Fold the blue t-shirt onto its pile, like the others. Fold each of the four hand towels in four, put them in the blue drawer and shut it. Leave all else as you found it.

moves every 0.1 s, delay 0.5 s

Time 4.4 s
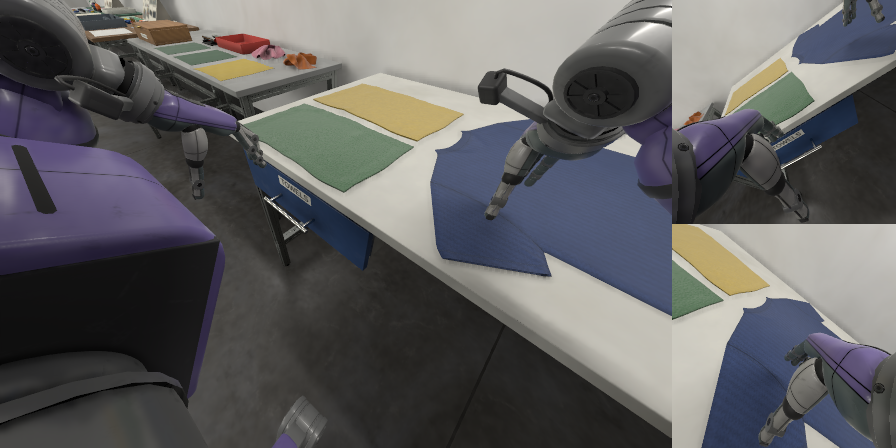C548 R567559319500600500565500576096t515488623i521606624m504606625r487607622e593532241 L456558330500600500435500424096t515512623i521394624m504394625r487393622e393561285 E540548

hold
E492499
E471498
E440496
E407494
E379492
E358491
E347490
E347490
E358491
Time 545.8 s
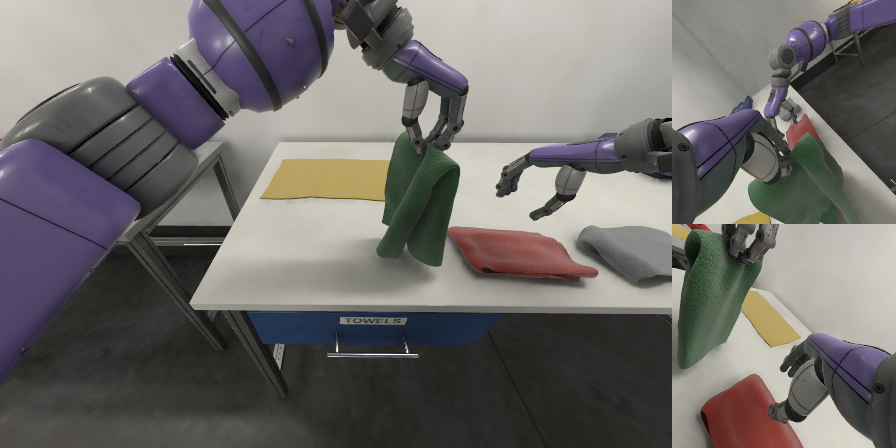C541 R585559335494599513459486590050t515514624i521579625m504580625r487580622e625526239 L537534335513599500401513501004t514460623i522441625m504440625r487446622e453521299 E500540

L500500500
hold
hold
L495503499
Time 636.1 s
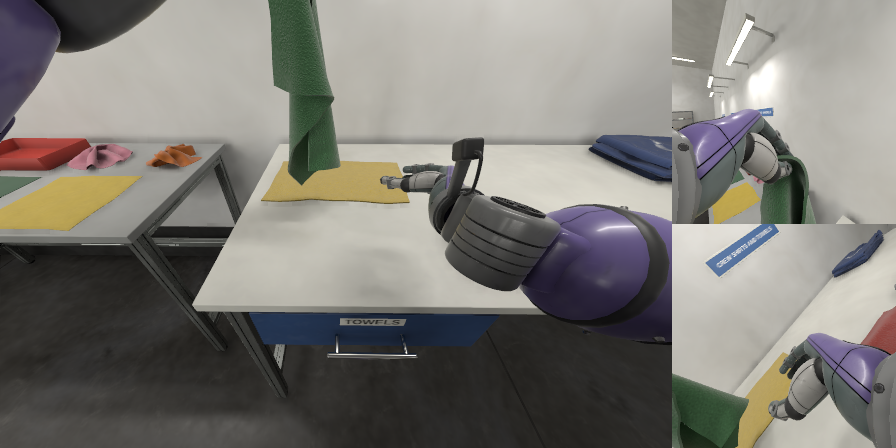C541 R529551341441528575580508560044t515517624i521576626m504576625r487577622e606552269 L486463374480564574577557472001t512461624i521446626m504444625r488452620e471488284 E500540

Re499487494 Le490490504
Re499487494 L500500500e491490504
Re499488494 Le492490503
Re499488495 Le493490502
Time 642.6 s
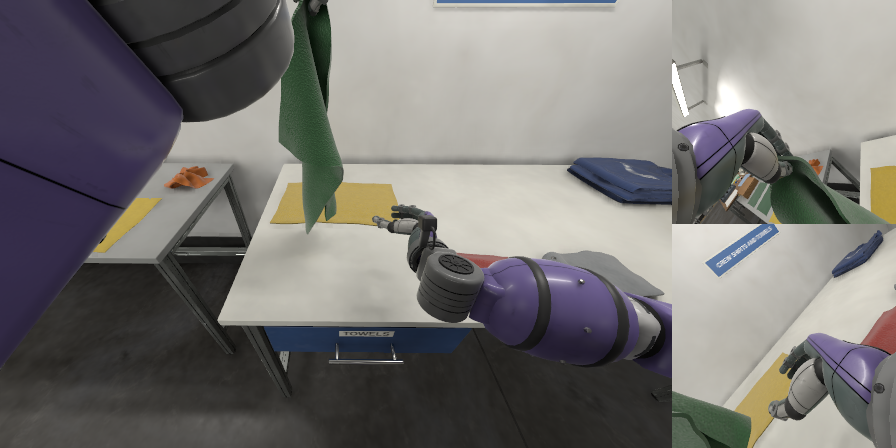C541 R529577347441528575580508560044t515517624i521576626m504576625r488577622e605562268 L492491370457585529549549428001t513461624i521446626m504444625r488452620e483495285 E500540

hold
hold
hold
hold
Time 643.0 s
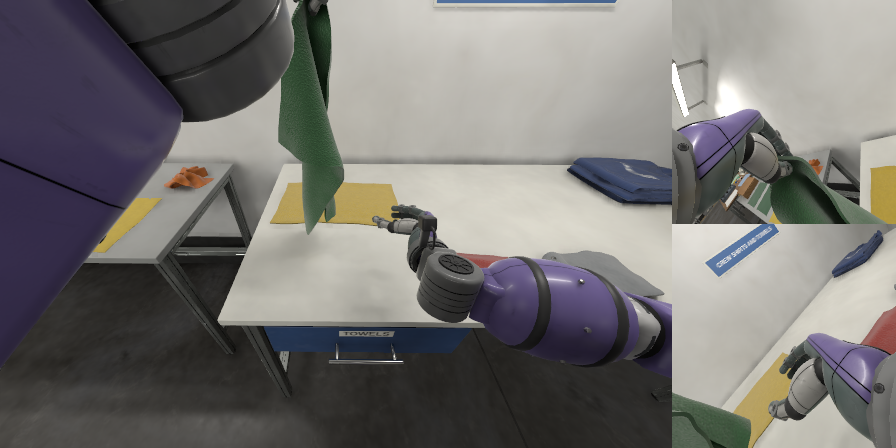C541 R529577347441528575580508560044t515517624i521576626m504576625r488577622e605562268 L492491370457585529549549428001t513461624i521446626m504444625r488452620e483495285 E500540

hold
hold
R494502500500504500500e489514505
R488505500501508499500e478526509
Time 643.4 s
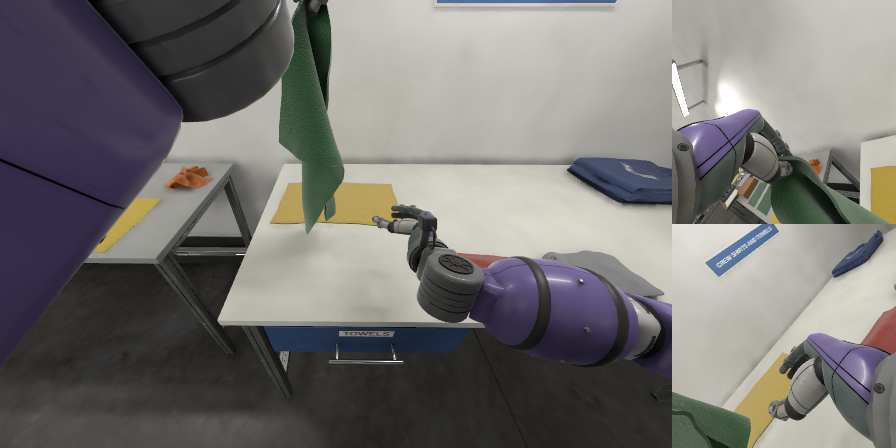C541 R529577347441528575580508560044t515517624i521576626m504576625r488577622e605562268 L492491370457585529549549428001t513461624i521446626m504444625r488452620e483495285 E500540

R485507499501510499500e471530509
R486507500501510499500e469529507
R486508500501510499500e467529506
R485508500501510499500e465529504
R485507499501510499500e464526502
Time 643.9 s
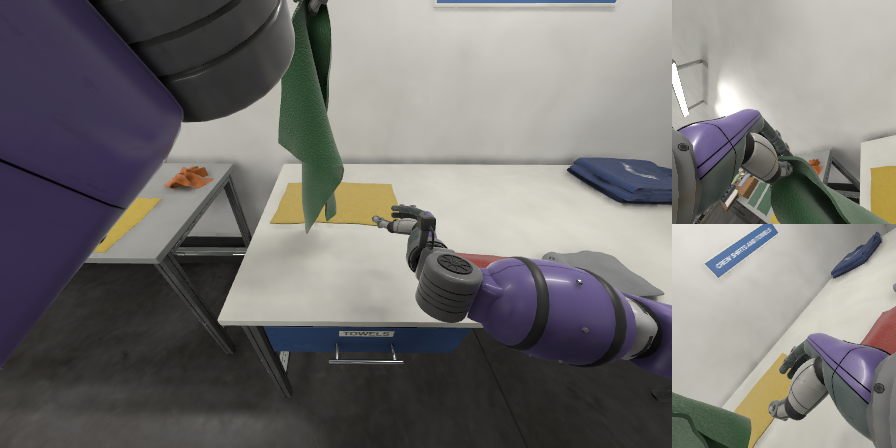C540 R528577347444528578582507557044t515517624i521576626m504576625r487577622e601567270 L492491370456585529549549428001t513461624i521446626m504444625r488452620e483495284 E500540

R486507499501510499500e464524500
R486507500501511500500e463522499
R486507500500510500500r500499500e463520498 L500500500
R485506500500510499500e462518497
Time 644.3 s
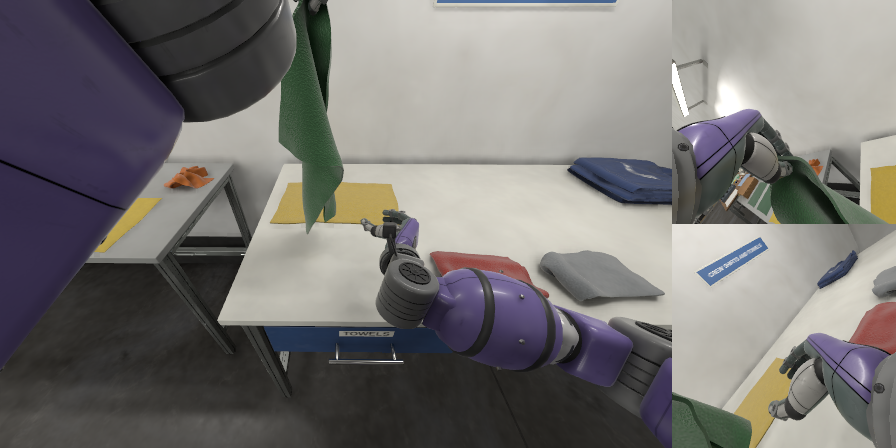C541 R522580347456528585589505544044t515517624i521576626m504576625r487577622e587579272 L492491370457585529549549428001t513461624i521446626m504444625r488452620e483495284 E500540

R485507500501510499500e462517495
R485507500501510499500e462514494
R486507500501510499500e463511493
R486507500501510499500e462510492
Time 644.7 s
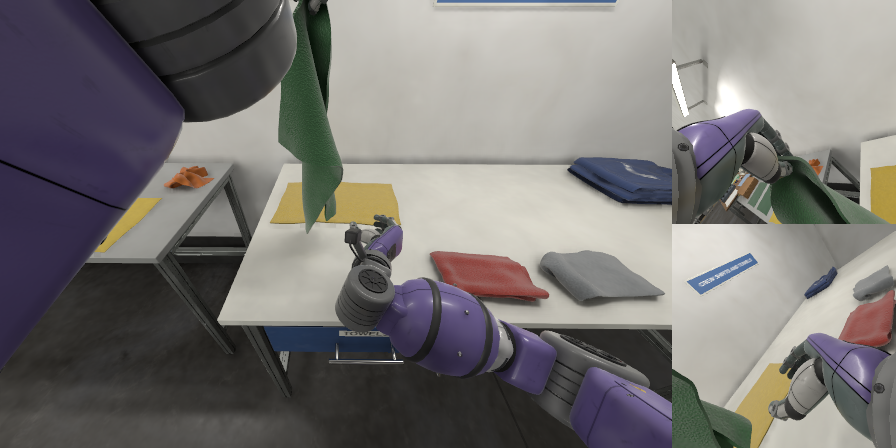C541 R517583348470527591595504530044t515517624i521576626m504576625r487577622e572589272 L492491370456585529549550428001t513461624i521446626m504444625r488452620e483495284 E500540

R486507500501510499500t500501500i500499500e463508492
R485507500501510499500m500499500e464504494
R485507500501510499500e469497501
R486507500500510499500e475490509
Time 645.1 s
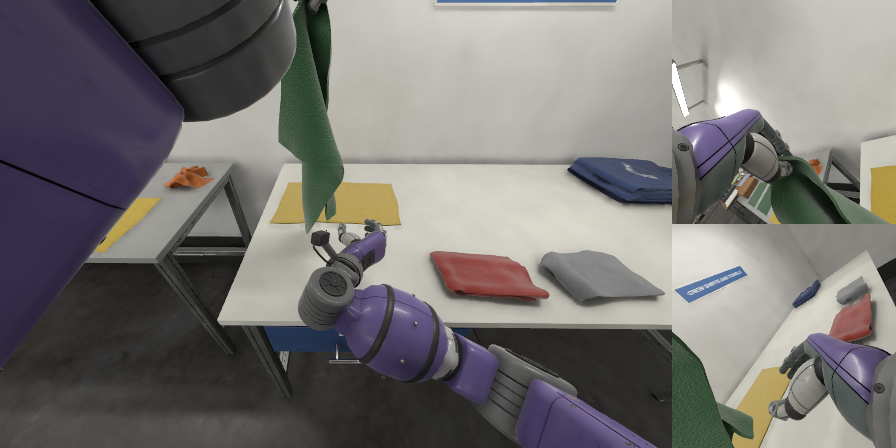C541 R512585348482527594598503518044t515517624i521576626m504576625r488576622e560594271 L492491370457585529549549428001t513461624i521446626m504444625r488452620e483495284 E500540

R486507502500510500500e477486513
R488505506500508500500e480485514
R491503510500506500500e484484514
R493503513500506500500e485482514
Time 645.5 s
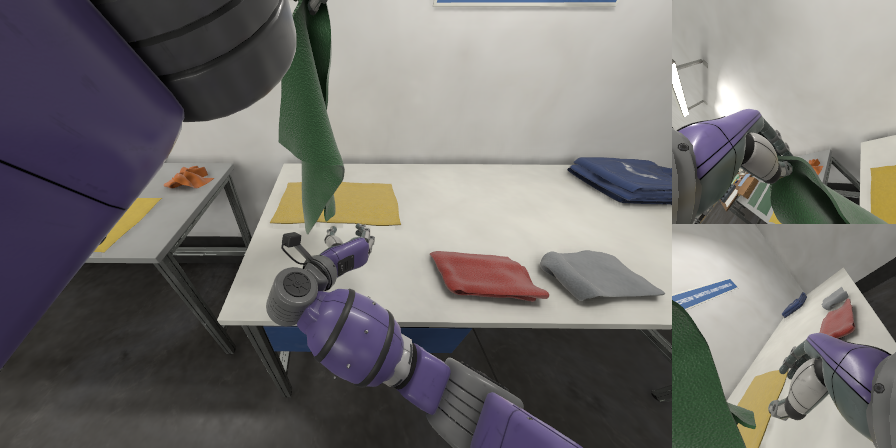C541 R505589348498526596600501501042t515518624i521575626m504576625r488576622e541596268 L492491370457585529549549428001t513461624i521446626m504444625r488452620e483495284 E500540

R494503514500506500500e483481514
R493503514500506500500e481482511
R494502513499506500500e478485505
R496501507
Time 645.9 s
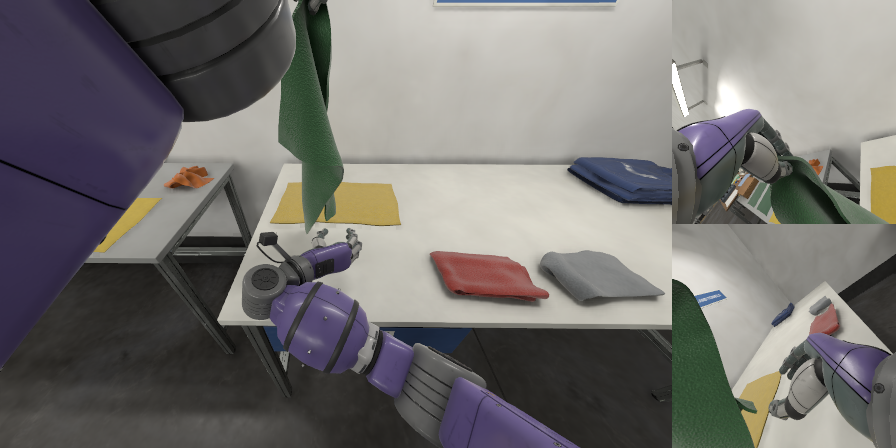C541 R501591349511526596599500488042t515518624i521575626m504575625r488576622e533590274 L492491370457585529549549428001t513461624i521446626m504444625r488452620e483495284 E500540

hold
R500500500
hold
hold
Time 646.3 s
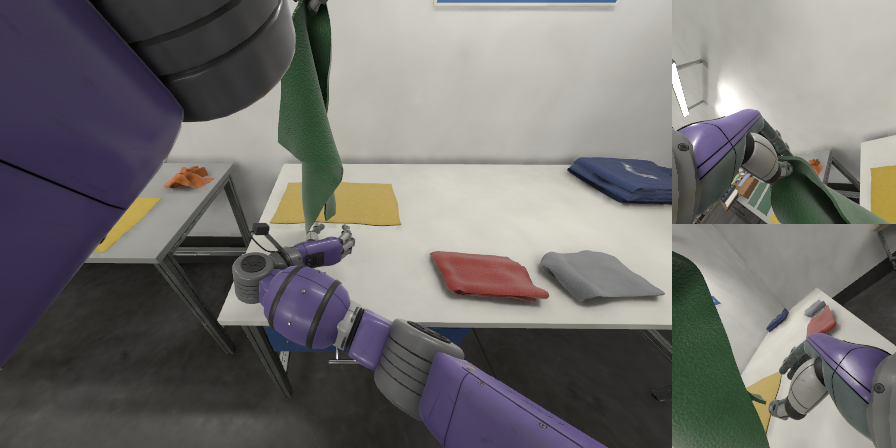C541 R498593355521525595598500479042t515518624i521575626m504575625r488576622e524582278 L492491370456585529549549428001t513461624i521446626m504444625r488452620e483495284 E500540

hold
hold
hold
R500498505
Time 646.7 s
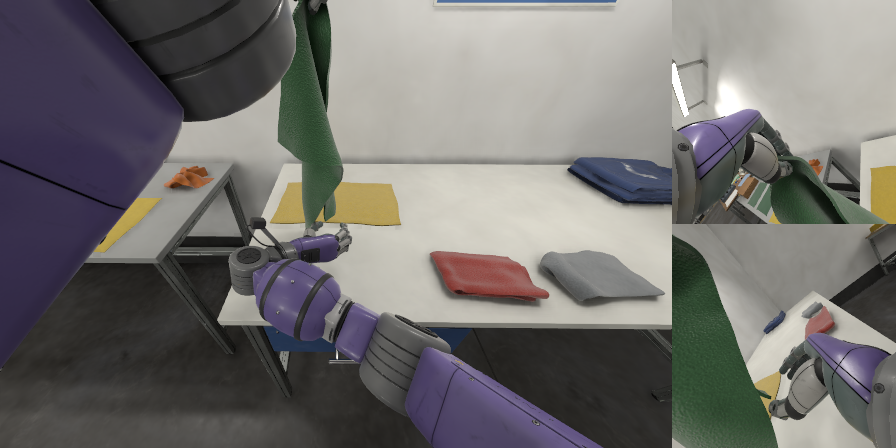C541 R498593357522526594597500477042t515518624i521575626m504575625r488576622e523582278 L492491370456585529549550428001t513461624i521446626m504444625r488452620e483495284 E500540

R501497510
R501496512
R501496511
R501495511
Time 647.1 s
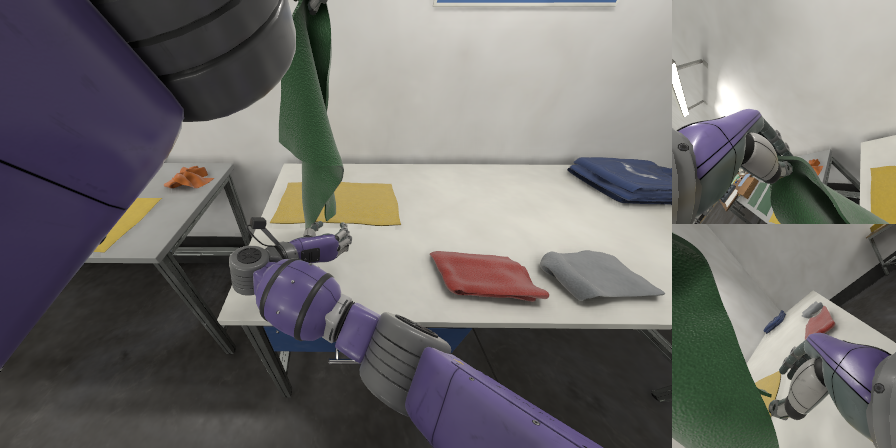C541 R498593357522526594597500477042t515518624i521575626m504575625r488576622e523582278 L492491370457585529549549428001t513461624i521446626m504444625r488452620e483495284 E500540

R500495511
R500495508
R501493506
R502493504
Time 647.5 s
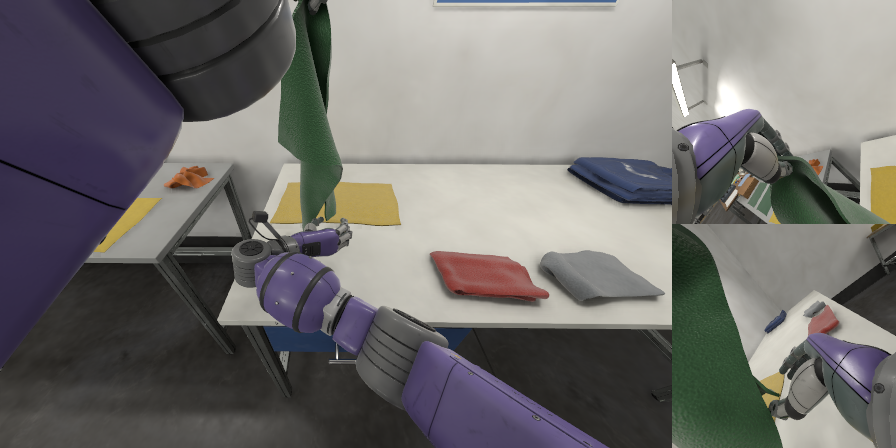C541 R498591361522526594597500477042t515518624i521575626m504575625r488576622e521579279 L492491370456585529549549428001t513461624i521446626m504444625r488452620e483495284 E500540

R502493504
R502493504e503494505
R502493504e503493506
Re502496504
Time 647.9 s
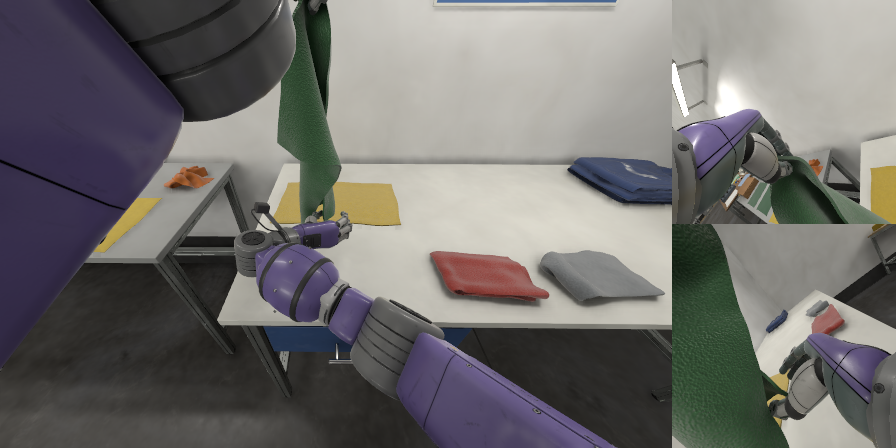C541 R498589365522526594597500477042t515518624i521575626m504575625r488576622e520577281 L492491370457585529549549428001t513461624i521446626m504444625r488452620e483495284 E500540

hold
hold
hold
hold
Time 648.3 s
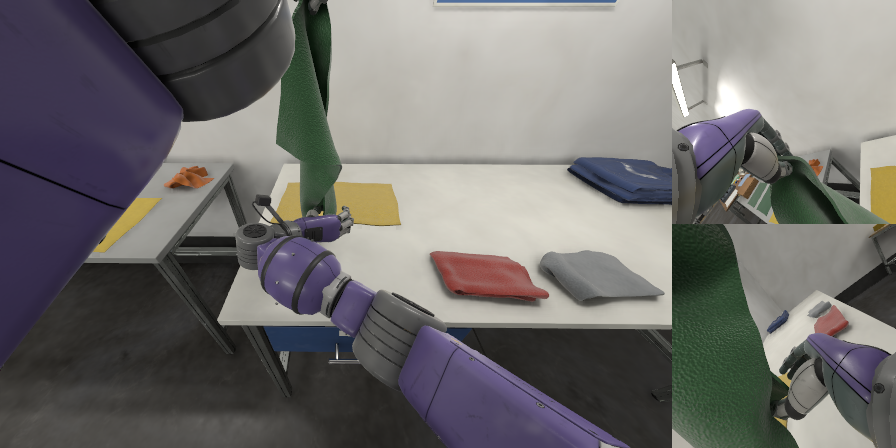C541 R499586367522526594597500477042t515518624i521575626m504575625r488576622e521575283 L492491370456585529548550428001t513461624i521446626m504444625r488452620e483495285 E500540

hold
hold
Rt500501500i500499500r500495500
Rt500507499i500496499m500498499r500493500
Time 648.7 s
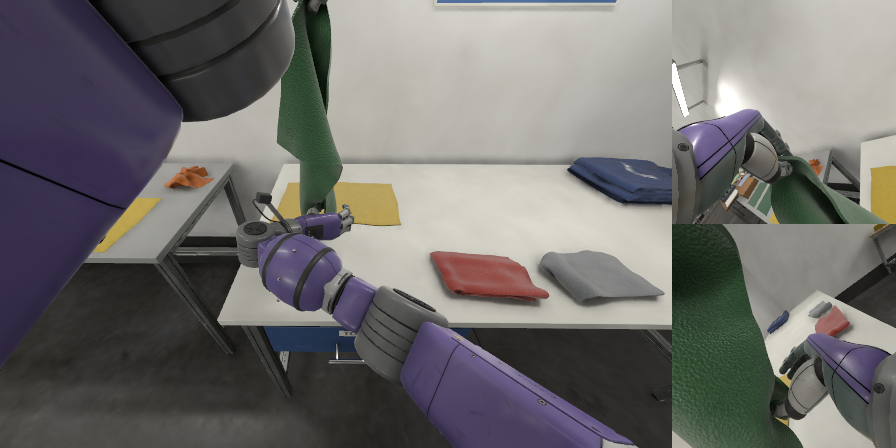C541 R499586367522526594597500477042t515518624i521575626m504575625r488576622e521574283 L492491370457585529549549428001t513461624i521446626m504444625r488452620e483495285 E500540

Rt500501500i500499500m500499500r500497500
Rt500507499i500496500m500497500r500497500
Rt500500501i500500501m500499500r500500499
R499499500t500501500i500499500r500498500
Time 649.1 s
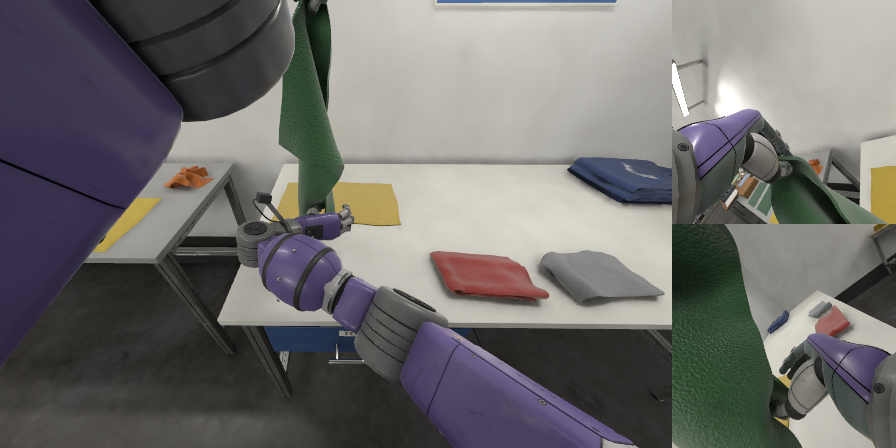C541 R499586367522526594597500477042t515518624i521575626m504575625r488575622e521574283 L492491370457585529549549428001t513461624i521446626m504444625r488452620e483495285 E500540

Rt501510498i500494498m500497499r500497500
Rt500501500i500498500m500500501r500500501
Rt500506499i500496499m500499500r500498500
Rt499497501i500502501m500500501r500499500
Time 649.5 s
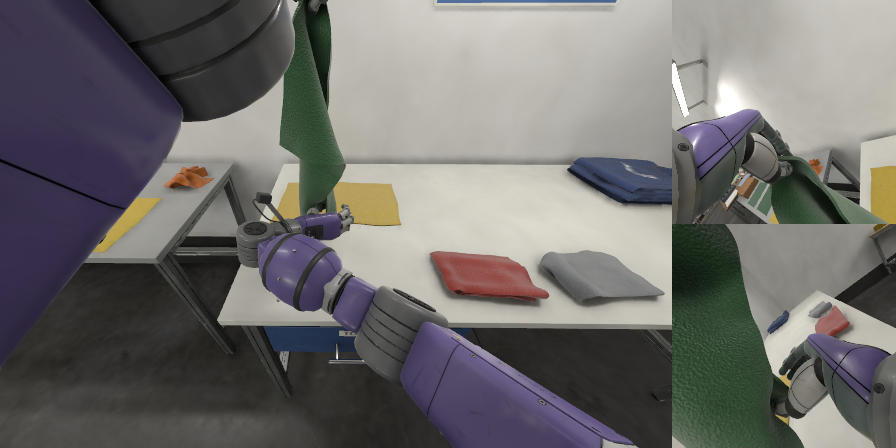C541 R499586367522526594597500477033t515524624i521572625m504573625r488570622e521574283 L492491370457585529549549428001t513461624i521446626m504444625r488452620e483495285 E500540

Rt500499500i500499500m500499500r500497500
Rt501507498i500496499m500497499
Rt500499500i500498500m500496500r500501500
Rt500504500i500498500m500498500r500499500
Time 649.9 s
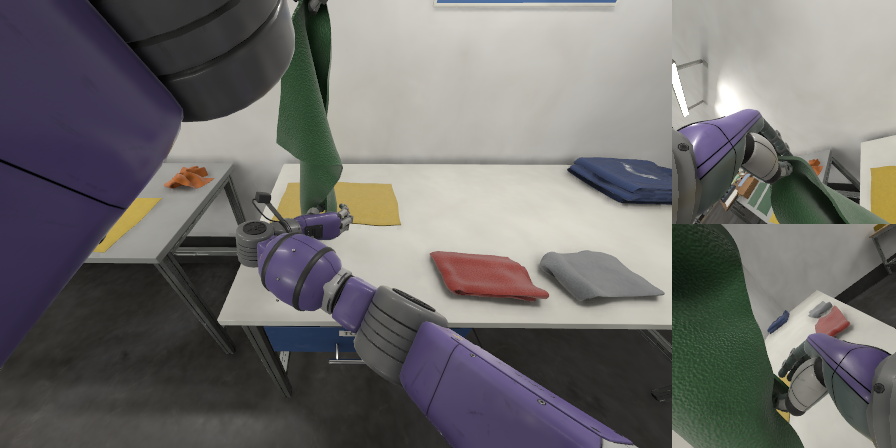C541 R499586367522526594597500477028t515527624i521569625m504572625r488569622e521574283 L492491370457585529549549428001t513461624i521446626m504444625r488452620e483495285 E500540

Rt499496502i500502501
Rt500498501r500497500
R500500499t500505498i500496499m500497499r500496500
Rt500501500i500499500m500499500r500500499
Rt500503500i500499500r500499500
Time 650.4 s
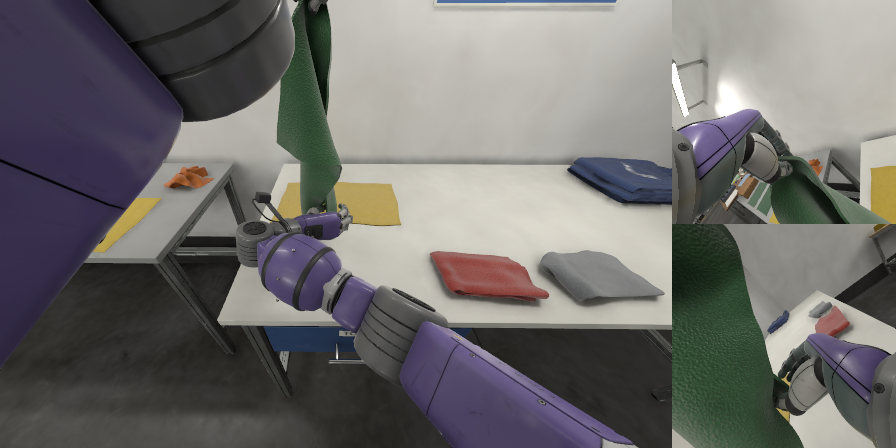C541 R499586367522526594597500477023t516530623i521566625m504569625r488567622e521574283 L492491370457585529549549428001t513461624i521446626m504444625r488452620e483495285 E500540

Rt501507499i500498500m500499500
Rt500499500i500500501m500499500r500499500
Rt500499500i500497500m500496500r500499500
Rt499497501m500496500
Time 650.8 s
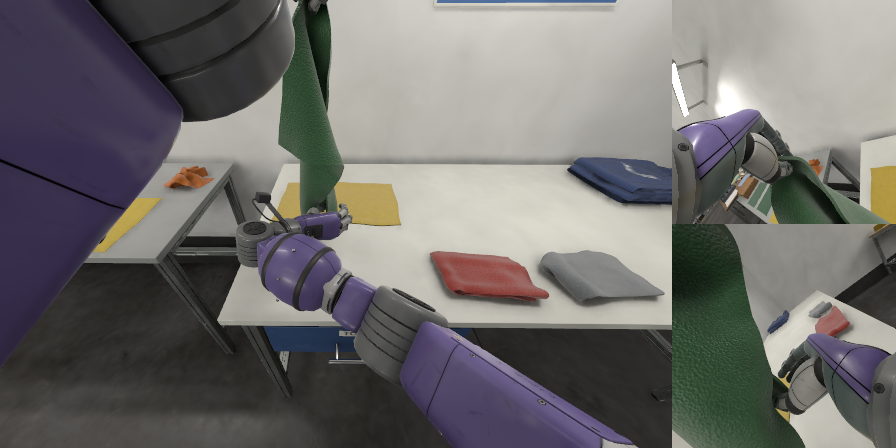C541 R499586366522526594597500477021t515531623i521565625m504567625r488564622e521574283 L492491370457585529549549428001t513461624i521446626m504444625r488452620e483495285 E500540

Rt500505499i500496499m500499500r500498500
Rt500499500i500499500m500499500r500499500
Rt500503500i500498500m500499500r500496500
Rt501508498i500495499m500496499r500496500
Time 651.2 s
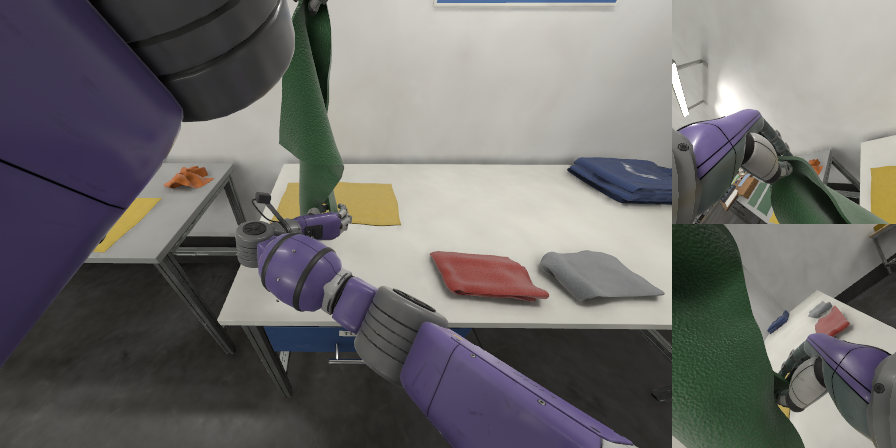C541 R499586366522526594597500477017t516533623i521565625m504566625r488563622e521574283 L492491370457585529549549428001t513461624i521446626m504444625r488452620e483495285 E500540

Rt502520493i500489496m500494498
R499500500t503524490i499486495m500492497r500497500
hold
Ri499489496r500498500
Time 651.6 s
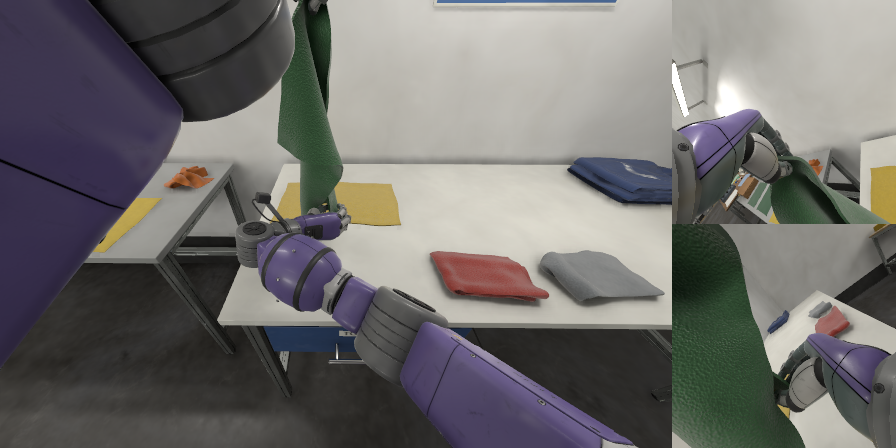C541 R499586366522526594597500477014t515533623i521562625m504564625r488562622e521574283 L492491370457585529549549428001t513461624i521446626m504444625r488452620e483495285 E500540

Rt502518492i500488496m501496499r500498500
Ri500487495m501495499
Rt502519492r500498500
Ri499486495m500494498
